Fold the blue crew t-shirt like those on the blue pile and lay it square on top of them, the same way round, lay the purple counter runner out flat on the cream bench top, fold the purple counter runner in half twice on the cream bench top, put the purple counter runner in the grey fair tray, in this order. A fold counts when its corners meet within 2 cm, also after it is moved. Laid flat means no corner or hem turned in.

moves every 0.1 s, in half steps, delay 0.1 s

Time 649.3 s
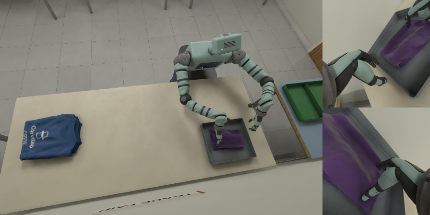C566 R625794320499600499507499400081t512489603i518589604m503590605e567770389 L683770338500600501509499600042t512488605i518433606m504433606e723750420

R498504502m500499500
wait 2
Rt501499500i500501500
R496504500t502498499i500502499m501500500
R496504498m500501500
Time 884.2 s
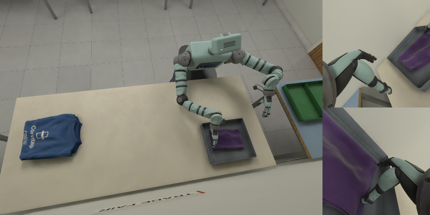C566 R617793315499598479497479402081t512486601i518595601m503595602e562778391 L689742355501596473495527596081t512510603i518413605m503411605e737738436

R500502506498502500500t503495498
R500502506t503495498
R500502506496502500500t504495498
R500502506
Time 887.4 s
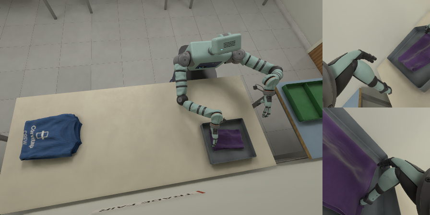C566 R617793316498598479495479402081t513483600i518595601m503595602e562779392 L689741355501596472495528596081t512510603i518413605m503411605e737738436

hold
Rt503496498
hold
hold
Rt502496498
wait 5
Rt501497498
hold
Rt500498498
Rt499498499
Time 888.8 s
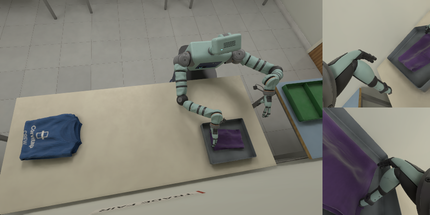C566 R617794316498598479495479402081t513481598i518595601m503595602e562779392 L689742355501596473495528596081t512510603i518413605m503411605e737738436

Rt502498499
Rt499498499
R498496504t503498498
R498492502t500498498
R498490502t502499499
R498486502t498501501
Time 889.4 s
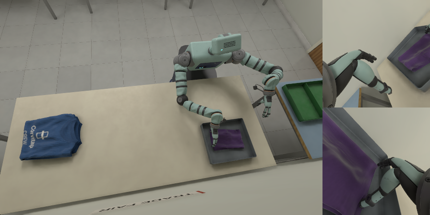C566 R617793316498598478495478403081t511480597i518595601m503595602e562779392 L689742355501596473495527596081t512510603i518413605m503411605e737738436

R498480502t498503503
R498476504t497504503
R498474504t501503502
R498478502t503501501
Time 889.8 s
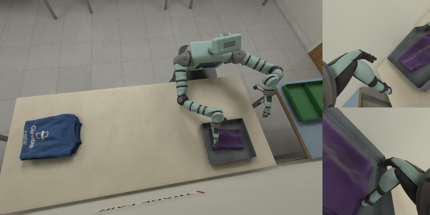C566 R617788316498598478495478403081t510483600i518595601m503595602e563777391 L689741355501596472495528596081t512510603i518413605m503411605e737738436

hold
hold
R498496502
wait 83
R500496502504498500500
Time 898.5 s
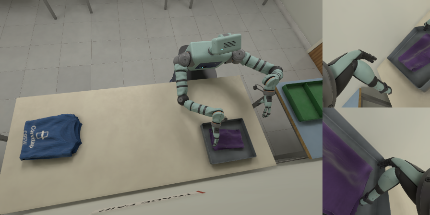C566 R617787316498598478495478403081t513483600i518595601m503595602e563777391 L689742355501596473495527596081t512510603i518413605m503411605e737738436

R504496502508494500500
R506496502512492500500
R508494502516490500500
R510494500518488500500
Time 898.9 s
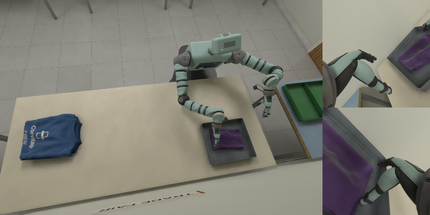C566 R618787316499599485499485401081t513483600i518595601m503595602e565774390 L689742355501596473495527596081t512510603i518413605m503411605e737738436

R510494500518488500500
R508496502518488500500
R508496502518488500500
R510496500516488500500
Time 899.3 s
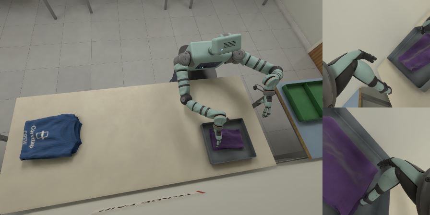C566 R621787316499600499509500400081t513483600i518595601m503595602e569768388 L689742355501596473495527596081t512510603i518413605m503411605e737738436

R508500502516490500500
R504510502512494500500
R502522502506496500500
R500524504
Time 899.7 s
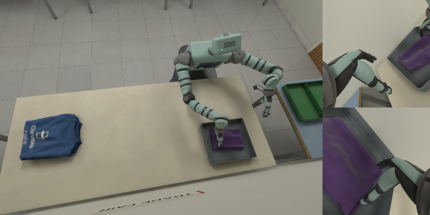C566 R623789316498600510515510402081t513483600i518595601m503595602e572766388 L689742355501596473495528596081t512510603i518413605m503411605e737738436

R498520504
R498512502
R496506502
R496504504
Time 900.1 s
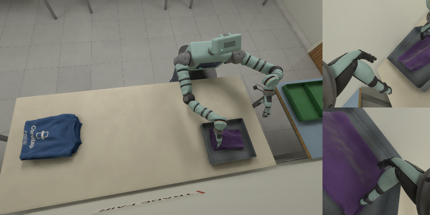C566 R623793316498599510515510402081t513483600i518595601m503595602e572767389 L689742355501596473495527596081t512510603i518413605m503411605e737738436

R498504504
R498502502
R498502500
R498502498
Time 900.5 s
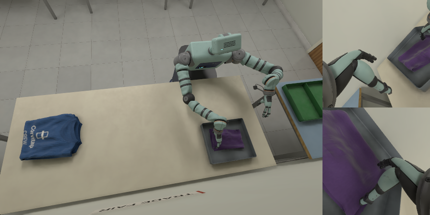C566 R623794316498600509515510402081t513483600i518595601m503595602e572768389 L689741356501596472495528596081t512510603i518413605m503411605e737738436

R498500498
R498500498
R500502496m500502500
Rm500503500
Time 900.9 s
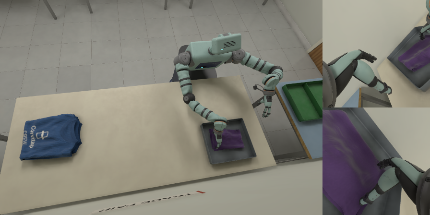C566 R623794315498600509515509402081t513483600i518595601m503593602e573767389 L689742355501596472495528596081t512510603i518413605m503411605e737738436

R498500498
Rm501505500
Rm501505499
hold
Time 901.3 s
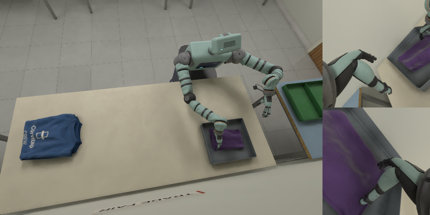C566 R624794314498600509515509402081t513483600i518595601m503594602e574766389 L689742355501596473495528596081t512510603i518413605m503411605e737738436

Rm501505499
hold
hold
hold
hold
hold
Rm500502500
hold
hold
hold
hold
Rm500501500
hold
hold
hold
hold
hold
hold
Rm499500500
hold
hold
hold
hold
hold
hold
hold
Rm500500501
hold
hold
hold
hold
hold
Rm500499500
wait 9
R498500502
R500500500
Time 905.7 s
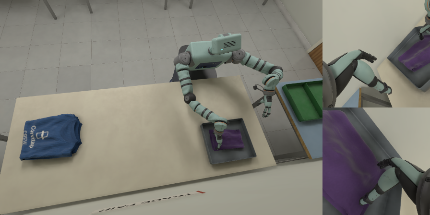C566 R624794314498600509516510402081t513483600i518595601m503595602e574766389 L689741355501596472495528596081t512510603i518413605m503411605e737738436

Rm501500500
R500500502
R502500502
R500500502
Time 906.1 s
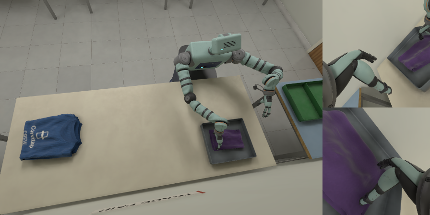C566 R624794314498600509515510402081t513483600i518595601m503594602e574765389 L689741355501596472495528596081t512510603i518413605m503411605e737738436

hold
hold
Rm502502501
hold
hold
Rm502502500
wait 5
Rm501502499
hold
hold
hold
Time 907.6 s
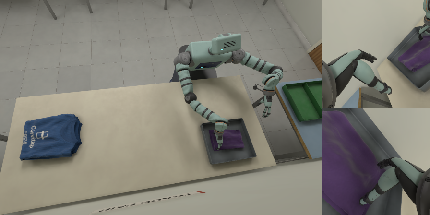C566 R624794314498600509515510402081t513483600i518595601m504596602e575765388 L689741355501596472495528596081t512510603i518413605m503411605e737738436

hold
hold
hold
hold
hold
Rm501501501
hold
hold
hold
hold
Rm501500500
hold
hold
Rm500501500
hold
hold
hold
hold
Rm501500500
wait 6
R498498504
R498496504
R498492502
R498490504
R498490504
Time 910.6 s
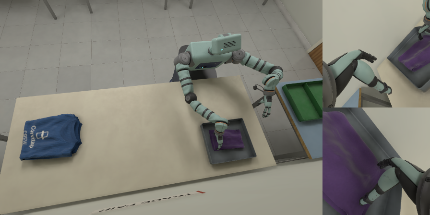C566 R625793314498599510515510402081t513483600i518595601m504595602e575764388 L689742355501596473495527596081t512510603i518413605m503411605e737738436

R496490504
R496484504m499500500
R498480504
R498478504
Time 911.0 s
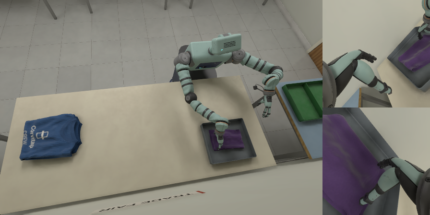C566 R625791314498599510515510402081t513483600i518595601m504596602e575764388 L689741355501596472495528596081t512510603i518413605m503411605e737738436

R498476504
R498476504
R496478504
R496486504
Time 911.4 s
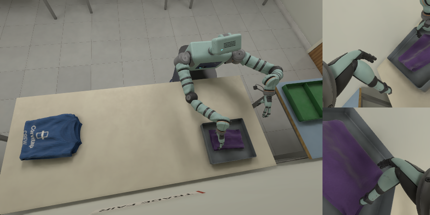C566 R625786314498599510515510402081t513483600i518595601m503596602e576761388 L689742355501596473495528596081t512510603i518413605m503411605e737738436

hold
hold
hold
hold
hold
R496498504
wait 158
R512498510498502500500
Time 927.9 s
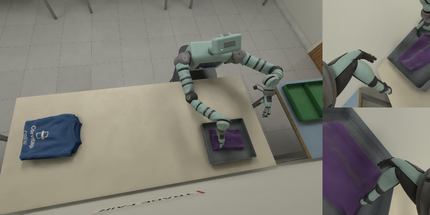C566 R624786314498599510515510402081t513483600i518595601m503596602e576761388 L689742355501596473495527596081t512510603i518413605m503411605e737738436

R526500516494502500500
R538500522490502498500
R546502526490504498500
R548502526490504498500e522502506
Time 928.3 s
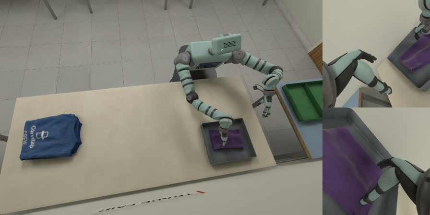C566 R633787317499600504513504401081t513483600i518595601m503596602e579764389 L689742355501596473495527596081t512510603i518413605m503411605e737738436

R548504524490504498500
R540510520492504498500
R530518518494502498500
R514526510496502500500
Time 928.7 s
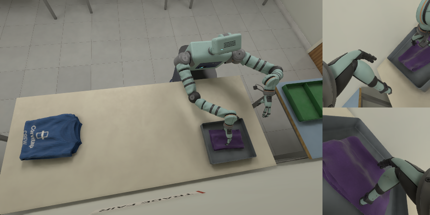C566 R642790321500600498510498401081t513483600i518595601m503596602e583765391 L689742355501596473495527596081t512510603i518413605m503411605e737738436

R502528504
R498520504
R496510504
R496504504
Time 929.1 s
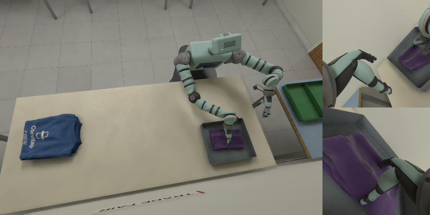C566 R643795321500600497510497401081t513483600i518595601m503596602e583767392 L689742355501596473495527596081t512510603i518413605m503411605e737738436

R498504502t500501500
R498504502
hold
hold
